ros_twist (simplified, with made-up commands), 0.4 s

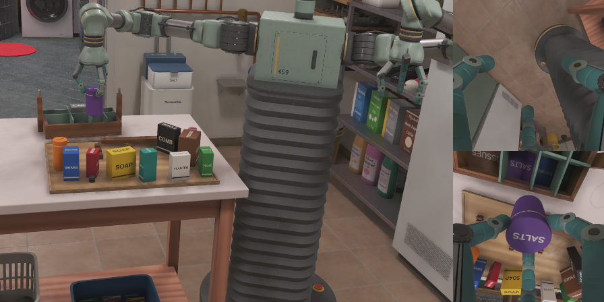R 169 -659 1058, 0 1 -100, -23 97 1, 51, tips 0 -34 146, 29 17 146, -28 16 147. L 368 285 1214, 0 0 -100, 34 -94 0, 92, tips 0 53 146, 47 -27 147, -46 -27 147. Base. Camera 2045 -20 1648, -93 -9 -37, -13 99 8

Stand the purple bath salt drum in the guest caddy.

right_twist: {linear: {x: -0.070, y: -0.114, z: -0.010}, angular: {x: -0.01, y: 0.01, z: -0.19}}
right_gripper: {position: 0.036}
right_thumb: {thumb_x: 0.000, thumb_y: 0.000, thumb_z: 0.000}
right_index: {index_x: 0.003, index_y: -0.003, index_z: -0.001}
right_middle: {middle_x: 0.000, middle_y: 0.000, middle_z: 0.000}
left_twist: {linear: {x: 0.000, y: 0.000, z: 0.000}, angular: {x: 0.00, y: 0.00, z: 0.00}}
left_gripper: {position: 0.092}
left_thumb: {thumb_x: 0.000, thumb_y: 0.000, thumb_z: 0.000}
left_index: {index_x: 0.000, index_y: 0.000, index_z: 0.000}
left_middle: {middle_x: 0.000, middle_y: 0.000, middle_z: 0.000}
cmd_vel: {linear: {x: 0.000, y: 0.000}, angular: {z: 0.000}}
